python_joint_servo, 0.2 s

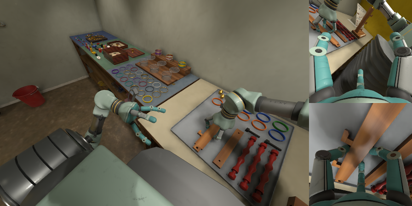R joints 97 13 -118 86 -102 76 -27, 523 -50 19, 0 0 -100, -26 -96 0, 49, tips 0 -38 146, 25 17 145, -24 17 145. L joints -3 27 29 136 -95 106 -97, 287 178 197, 15 -98 -10, -38 -15 91, 142, tips 0 82 147, 71 -41 147, -71 -41 147. Torso joints 299. Base. Head 34 46. Camera 92 47 555, 58 39 -72, 56 -83 0
right.servo_j([1.691, 0.234, -2.056, 1.501, -1.785, 1.332, -0.475])
right.gripper.move(0.049)
right.move_thumb(0.000, -0.038, 0.146)
right.move_index(0.025, 0.017, 0.145)
right.move_middle(-0.024, 0.017, 0.145)
left.servo_j([-0.045, 0.478, 0.509, 2.370, -1.652, 1.848, -1.685])
left.gripper.move(0.142)
left.move_thumb(0.000, 0.082, 0.147)
left.move_index(0.071, -0.041, 0.147)
left.move_middle(-0.071, -0.041, 0.147)
torso.move(0.299)
base.move(0.000, 0.000, 0.000)
head.move(0.594, 0.798)

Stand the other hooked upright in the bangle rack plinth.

right.servo_j([1.737, 0.241, -2.042, 1.519, -1.762, 1.366, -0.490])
right.gripper.move(0.034)
right.move_thumb(0.000, -0.026, 0.143)
right.move_index(0.023, 0.010, 0.144)
right.move_middle(-0.020, 0.008, 0.143)
left.servo_j([-0.046, 0.478, 0.510, 2.371, -1.651, 1.849, -1.686])
